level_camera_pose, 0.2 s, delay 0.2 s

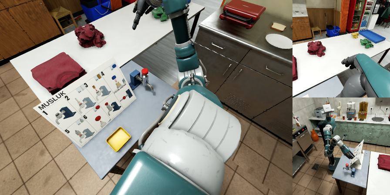R -46 278 574, -52 85 5, 1 -5 100, 96, tips 15 -12 123, 21 106 124, 4 106 125, -13 107 122, -28 104 102. Base. Head -57 57. Camera 728, 0 84 54, 100 0 0
R488570393448585505501495600096t500500500i500500500m500500500r500500500l500500500 B500500500 E500500

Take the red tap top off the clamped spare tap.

R498591385443580518525495597096
